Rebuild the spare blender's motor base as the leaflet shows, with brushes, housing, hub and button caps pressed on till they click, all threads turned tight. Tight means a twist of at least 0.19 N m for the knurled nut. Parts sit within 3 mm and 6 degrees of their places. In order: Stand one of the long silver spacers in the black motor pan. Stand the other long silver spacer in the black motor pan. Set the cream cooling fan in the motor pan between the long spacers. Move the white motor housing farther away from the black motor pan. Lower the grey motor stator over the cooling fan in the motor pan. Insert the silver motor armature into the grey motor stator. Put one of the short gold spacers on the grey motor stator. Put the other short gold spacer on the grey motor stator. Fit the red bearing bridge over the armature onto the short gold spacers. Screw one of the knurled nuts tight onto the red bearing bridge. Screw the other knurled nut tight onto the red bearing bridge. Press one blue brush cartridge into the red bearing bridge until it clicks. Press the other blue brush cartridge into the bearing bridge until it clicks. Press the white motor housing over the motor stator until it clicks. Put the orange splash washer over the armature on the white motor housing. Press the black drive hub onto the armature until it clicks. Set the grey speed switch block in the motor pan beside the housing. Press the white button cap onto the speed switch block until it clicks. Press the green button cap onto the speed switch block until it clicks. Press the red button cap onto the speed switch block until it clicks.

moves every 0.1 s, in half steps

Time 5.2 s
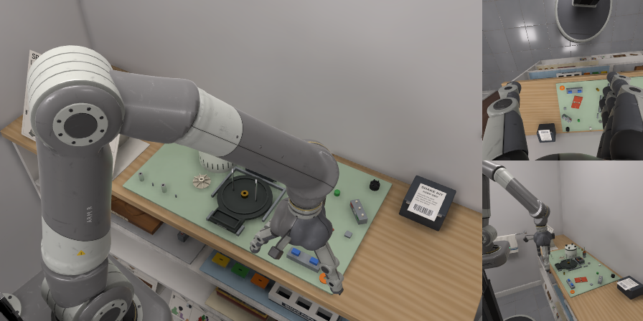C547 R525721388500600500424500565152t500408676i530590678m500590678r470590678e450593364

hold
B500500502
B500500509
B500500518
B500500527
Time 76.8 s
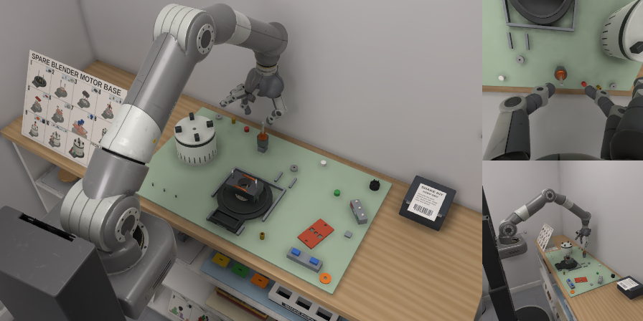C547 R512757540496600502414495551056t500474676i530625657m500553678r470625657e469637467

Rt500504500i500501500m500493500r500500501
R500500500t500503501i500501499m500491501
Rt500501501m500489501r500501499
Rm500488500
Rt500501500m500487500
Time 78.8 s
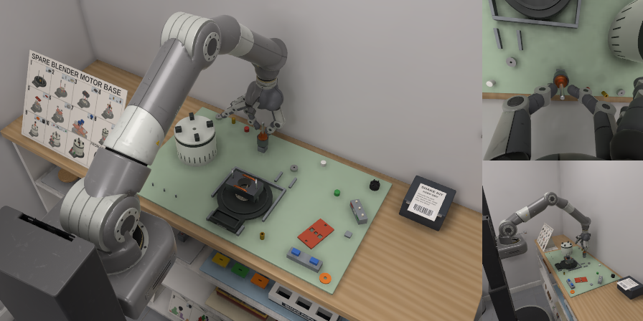C547 R512769540495600503414495551018t500478676i530624657m500519678r470624657e472643470

hold
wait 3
Rt500505500m500496500
hold
Rt500505500m500495500
Rt500505500m500495500
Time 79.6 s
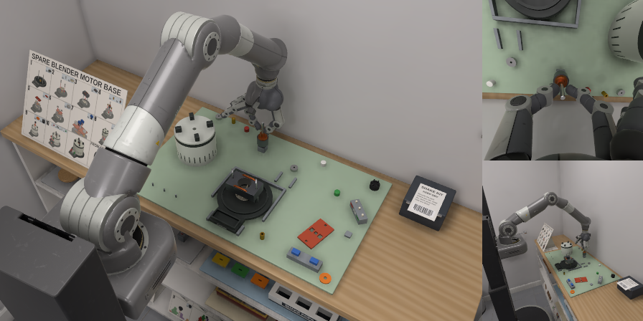C547 R512769540495600503414495551009t500483676i530624657m500515678r470625656e472643470

Rt500505500m500496500
Rt500505500m500495500
Rt500502499m500496499r500499501
Rt500507497i500497503m500488495r500495505
Rt500512494i500494505m500480490r500493506
Rt500514493i500492506m500479489r500493506
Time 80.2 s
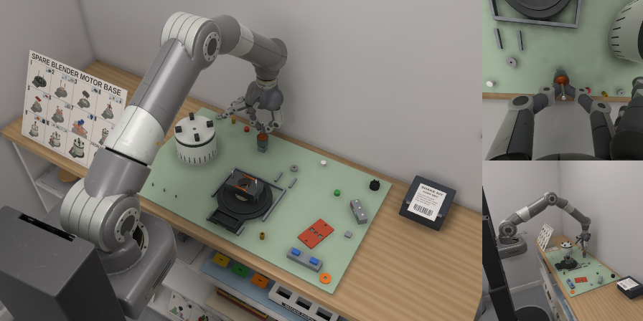C547 R512769540495600503414495551003t500486676i530622659m500512678r470621660e472643470

Rt500514494i500492506m500479490r500492506
Ri500492506r500492506
Ri500492505r500492506
Ri500492505r500492505
Ri500492505r500492505
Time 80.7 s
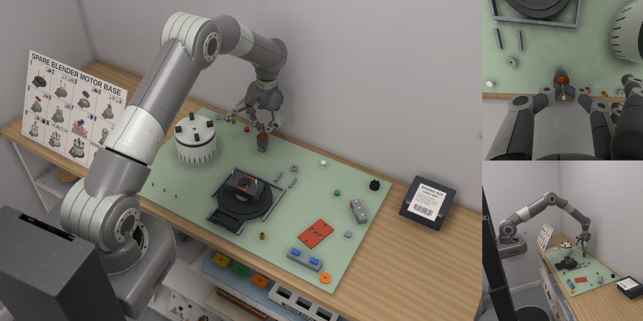C547 R512769540495600503414495551002t500486675i530609668m500512677r470610669e472643470

R500492500i500493504r500493504
R500478500i500493504r500493504
R500454500i500493504r500494503
R500428500
R499402496500496500500i500495503r500496502
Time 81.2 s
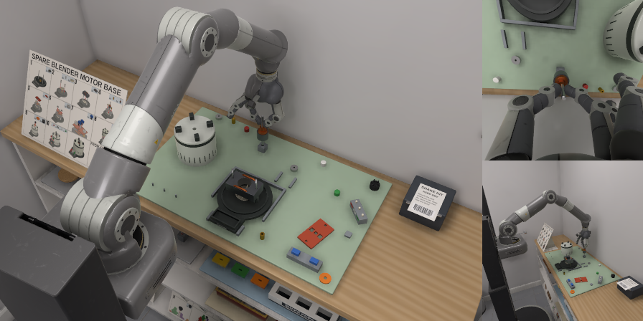C547 R512761540495600503414495551002t500486676i530599674m500512677r470600674e470638467

R497384491500490500500i500495502r500496502e478442470
R495376481500486500500e475438462
R491376469498482501500
R487382454498478501500
R484390438499474503500
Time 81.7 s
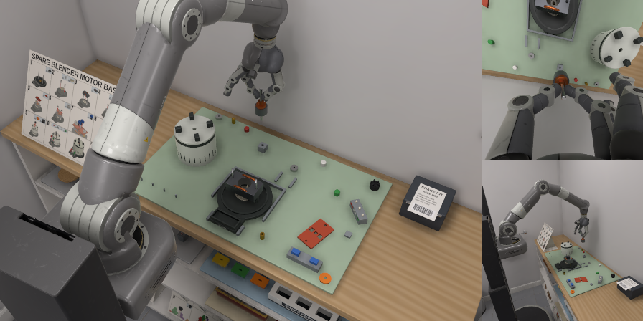C547 R510729534496600503407495538002t500486676i530594676m500512677r470596676e464620455

R479406420499468503500
R473428403498462501500
R470460394498460501500
R469494392497460503500
R473530397497460503500
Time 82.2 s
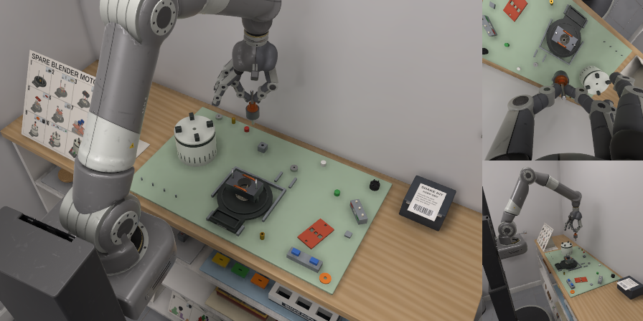C547 R503714508494600502400494504002t500486676i530594676m500512678r470596676e457603433

R474564407498462501500
R477588421498468501500
R482604440498476501500
R490610461498484501500
R494604479498490501500e533528543
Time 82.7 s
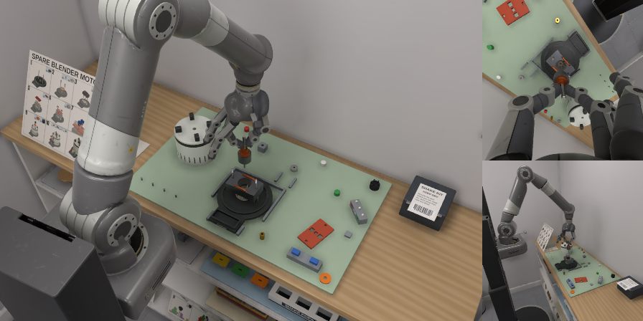C547 R498738489494600499403493477002t500486676i530594676m500512678r470596676e459603430

R497586491e529528543
R497566497e525526533
R499546498e518520521
R499528498e511514513
R500512500e507506506
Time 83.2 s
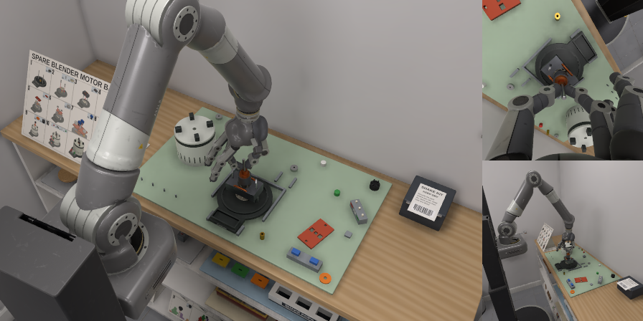C547 R497756488493600498403493475002t500486676i530594676m500512678r470596676e466610439

R500502500e503502501
hold
hold
hold
hold
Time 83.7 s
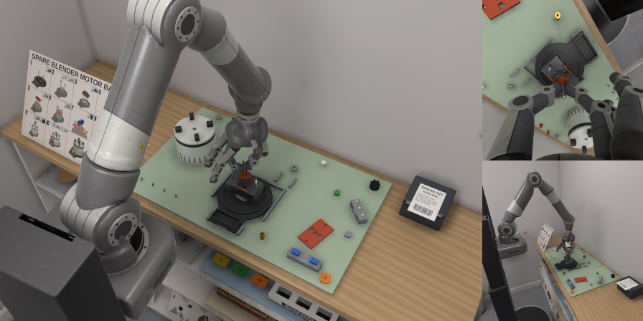C547 R497756488493600498403493475002t500486676i530594676m500512678r470596676e466610439

hold
hold
R500500500501500502500
R500502500501500504500
hold
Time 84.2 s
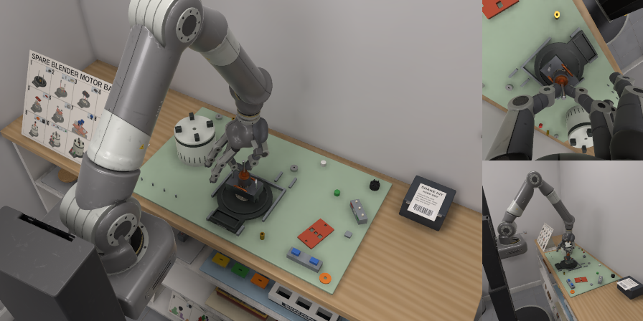C547 R497757488493600499403492476002t500486676i530594676m500512678r470596676e467610439

hold
hold
hold
hold
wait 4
R499500498
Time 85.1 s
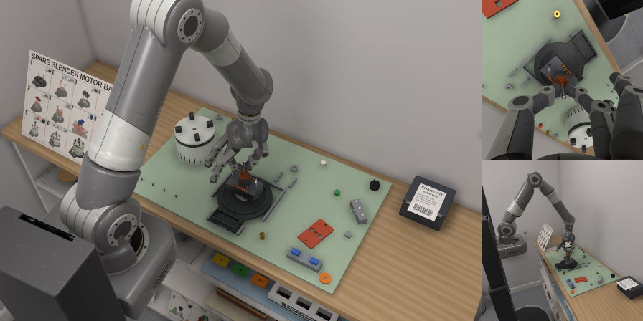C547 R497757488492600499403492475002t500486676i530594676m500512678r470596676e467610439

hold
R500502500
R500502500
R500504500
R499506498
